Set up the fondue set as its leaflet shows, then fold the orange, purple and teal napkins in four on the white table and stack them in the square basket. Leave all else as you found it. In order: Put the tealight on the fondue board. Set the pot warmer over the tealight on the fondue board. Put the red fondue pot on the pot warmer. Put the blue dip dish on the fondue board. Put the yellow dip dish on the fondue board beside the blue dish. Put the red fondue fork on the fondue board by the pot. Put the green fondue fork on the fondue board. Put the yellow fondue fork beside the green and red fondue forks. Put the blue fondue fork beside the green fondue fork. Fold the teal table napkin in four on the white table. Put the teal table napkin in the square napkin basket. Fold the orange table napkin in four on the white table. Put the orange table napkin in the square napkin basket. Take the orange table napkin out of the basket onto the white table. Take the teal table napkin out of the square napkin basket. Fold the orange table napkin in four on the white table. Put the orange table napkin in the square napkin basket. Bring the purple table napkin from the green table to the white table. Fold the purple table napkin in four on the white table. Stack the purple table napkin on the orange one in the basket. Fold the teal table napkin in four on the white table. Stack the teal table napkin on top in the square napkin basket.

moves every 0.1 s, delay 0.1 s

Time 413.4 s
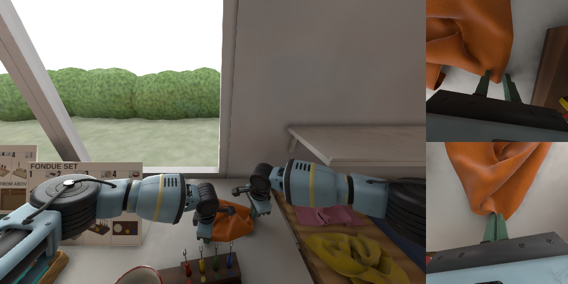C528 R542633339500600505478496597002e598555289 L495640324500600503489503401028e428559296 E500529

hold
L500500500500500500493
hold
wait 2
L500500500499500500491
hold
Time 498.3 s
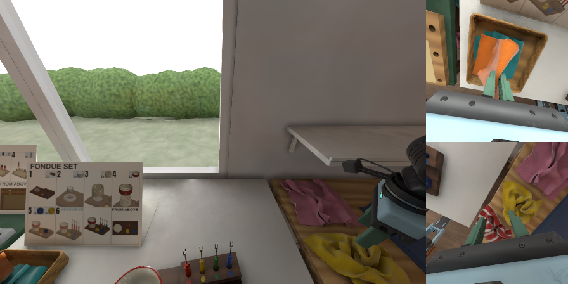C528 R587582294500600510570493571050e644539238 L351608279500600500600500500009e355552203 E500529

L485482501
L485483501
L485484501
L484484501
L484484501
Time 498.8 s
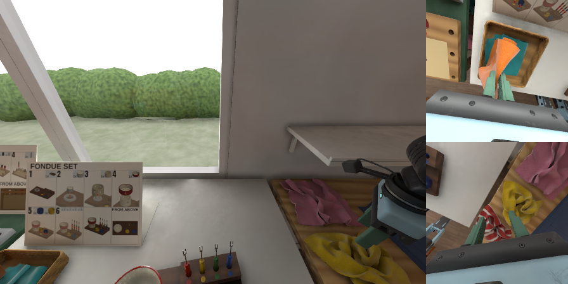C528 R587582294500600510570493571050e644539238 L342598280500600500600500500009e355551204 E500529

L483484502
L483484502
L483485502
L483486502
L487489502
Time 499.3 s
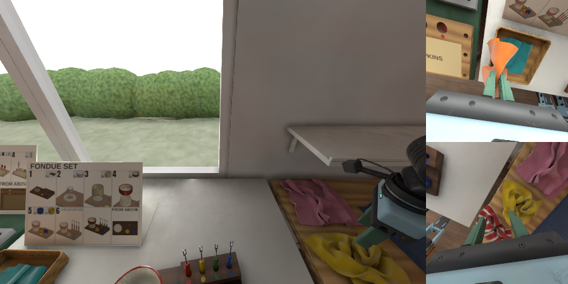C528 R587582294500600510570493571050e644539238 L333589280501600500600499500009e355549208 E500529

L491493501
hold
hold
hold
hold
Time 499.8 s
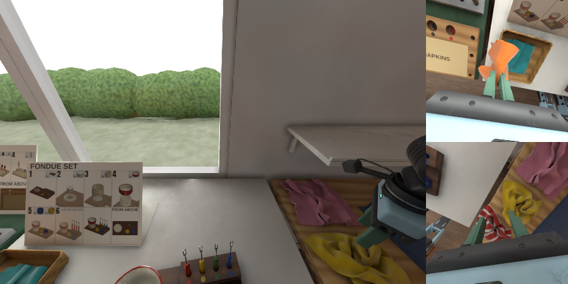C528 R587582294500600510570493571050e644539238 L329586281500600500600500500009e355548210 E500529

hold
hold
hold
hold
hold
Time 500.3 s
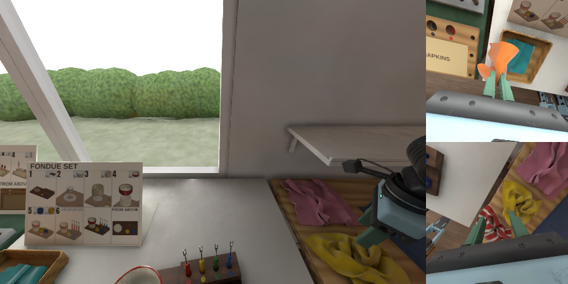C528 R587582294500600510570493571050e644539238 L329586281500600500600500500009e355548210 E500529

hold
hold
B500501500
B499503500
B499505500
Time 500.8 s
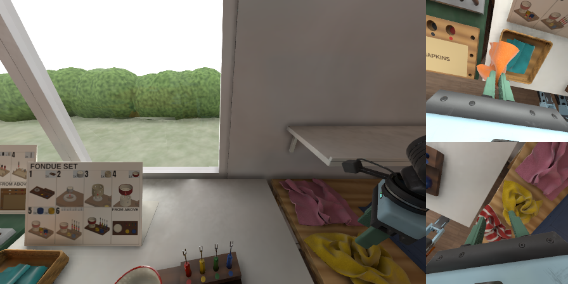C528 R587582294500600510570493571050e644539238 L329586281500600500600500500009e355548210 E500529

B498508500
B498511500
B498514500
B497516500
B496518500
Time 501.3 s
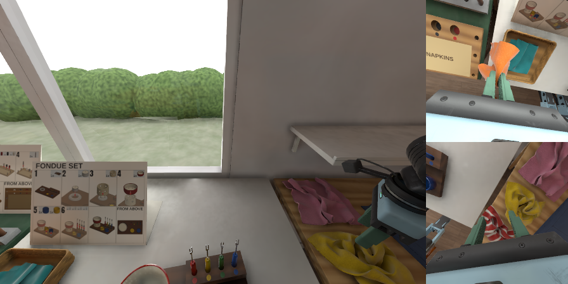C528 R587582294500600510570493571050e643539238 L329586281500600500600500500009e355548210 E500529

B496521500
B496523500
B495525500
B495528500
B494530500
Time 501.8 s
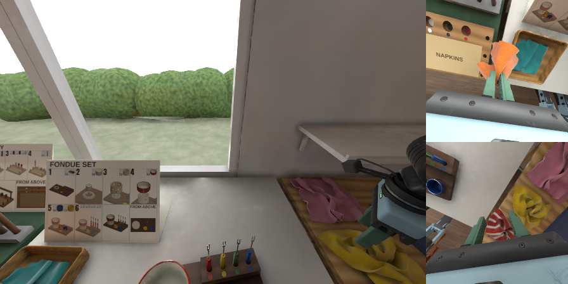C528 R587582294500600510570493571050e644539238 L329586281500600500600500500009e355548210 E500529

B494532500
B494533500
B493534500
B493535500
B493537500
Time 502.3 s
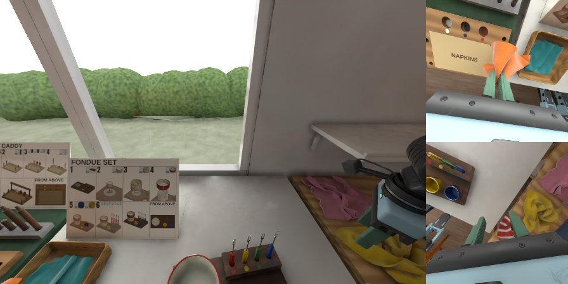C528 R587582294500600510570493571050e644539238 L329586281500600500600500500009e355548210 E500529

B493538500
B492539500
B492540500
B492541500
B492540500
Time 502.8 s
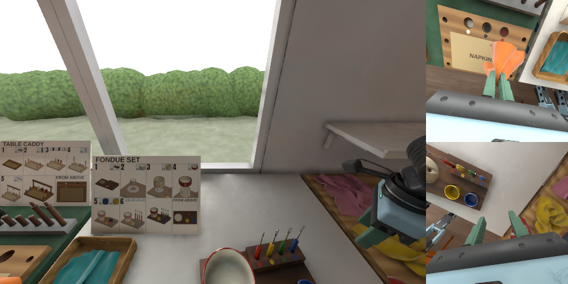C528 R587582294500600510570493571050e644539238 L329586281500600500600500500009e355548210 E500529

B492540500
B493540500
B493540500
B493539500
B492539500
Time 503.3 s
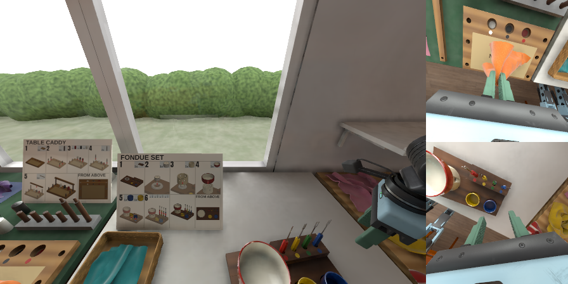C528 R587582294500600510570493571050e644539238 L329586281500600500600500500009e355548210 E500529

B492538500
B493537500
B493535500
B494534500
B494532500
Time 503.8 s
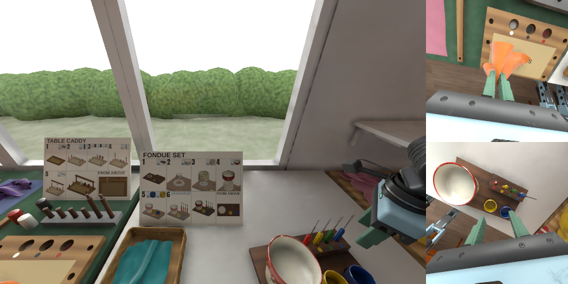C528 R587582294500599510570493571050e642539238 L329586281500600500600500500009e353548210 E500529

B494531501
B494529501
B495528500
B495525499
B496522500
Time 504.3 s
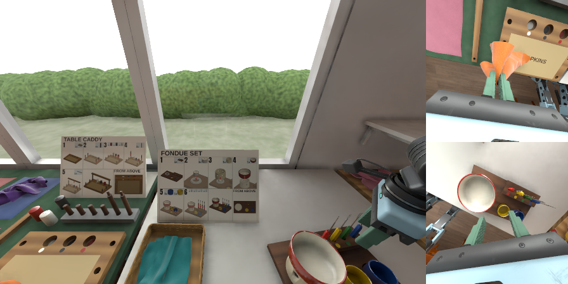C528 R587582294500600510570493571050e644539238 L329586281500600500600500500009e355548211 E500529

B496520500
B497518500
B497515500
B497513500
B498510500
